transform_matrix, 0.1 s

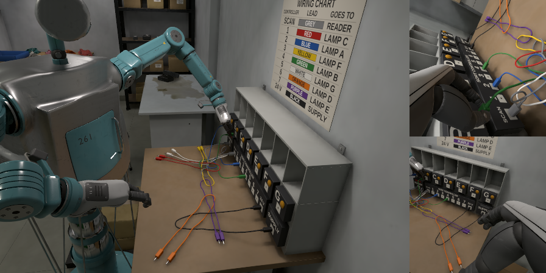R 362 -199 296, -24 46 -85, 82 57 8, 96, tips 15 -12 123, 21 106 124, 4 106 125. L 423 515 160, 33 22 -92, -55 84 0, 1, tips 15 -36 124, 16 -58 125, 7 -45 63. Base. Camera 683 -536 692, -30 84 -46, 93 36 3
right matrix: -0.523 0.818 -0.241 0.362 0.678 0.570 0.464 -0.199 0.517 0.080 -0.852 0.296; gripper: 0.096; thumb: 0.015 -0.012 0.123; index: 0.021 0.106 0.124; middle: 0.004 0.106 0.125
left matrix: -0.771 -0.545 0.328 0.423 -0.500 0.838 0.218 0.515 -0.394 0.004 -0.919 0.160; gripper: 0.001; thumb: 0.015 -0.036 0.124; index: 0.016 -0.058 0.125; middle: 0.007 -0.045 0.063
base: 0.000 0.000 0.000

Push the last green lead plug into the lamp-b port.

right matrix: -0.523 0.818 -0.241 0.362 0.678 0.570 0.464 -0.199 0.517 0.079 -0.852 0.295
left matrix: -0.769 -0.550 0.325 0.430 -0.504 0.835 0.221 0.522 -0.393 0.006 -0.919 0.161; gripper: 0.000; thumb: 0.017 -0.057 0.116; index: 0.020 -0.038 0.117
